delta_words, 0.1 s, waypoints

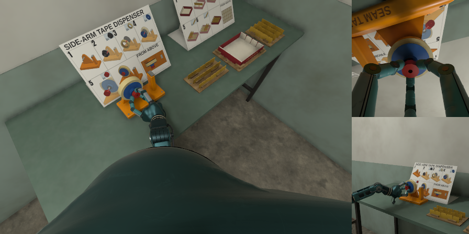R -163 596 431, -65 0 76, -53 -71 -46, 27, tips 0 -22 152, 19 11 152, -19 11 152. Base. Camera 706, 0 88 48, 100 0 0

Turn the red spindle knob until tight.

R right 0 tipnear 10 ccw 1 tipleft 12 close 14t500516492i476486486m523487486 B500500500
